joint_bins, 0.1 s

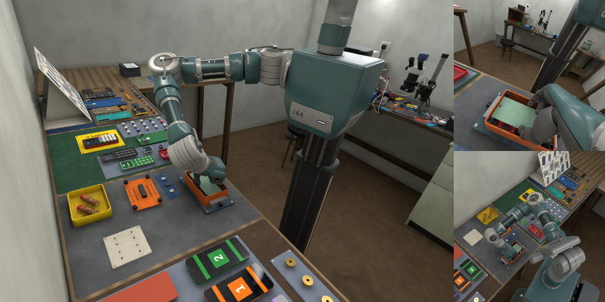R joints 81 46 -108 110 -70 94 82, 313 -181 51, -10 -30 -95, -97 24 3, 28, tips 15 17 124, 15 76 125, 6 44 74, -10 41 65, -21 38 59. Torso joints 742. Base. Camera 792 326 591, -64 -57 -52, -70 71 8

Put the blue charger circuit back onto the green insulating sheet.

129 128 129 129 129 129 129 73 128 128 128 128 128 128 128 128 128 128 128 128 128 128 128 128 128 128 128
